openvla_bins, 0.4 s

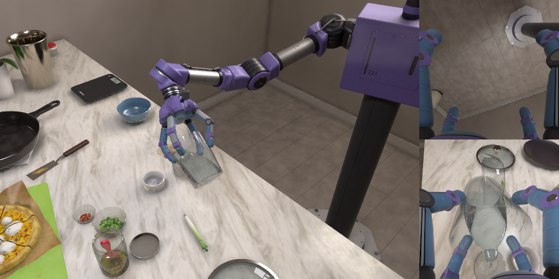R -58 35 1140, 32 92 -21, -86 38 34, 111, tips 0 -67 178, 65 0 179, 0 63 178, -62 0 178. L 891 -87 1041, 0 78 62, -87 -31 39, 195, tips 0 110 179, 110 0 179, 0 -110 179, -110 0 179. Camera 1895, 0 -78 -62

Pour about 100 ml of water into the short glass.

126 125 128 119 132 123 126 128 128 128 128 128 128 128 128 128 128 128 128 128 128 128 128 128 128 255 128 128 128 128 128 128 128 128 128 128 128 128
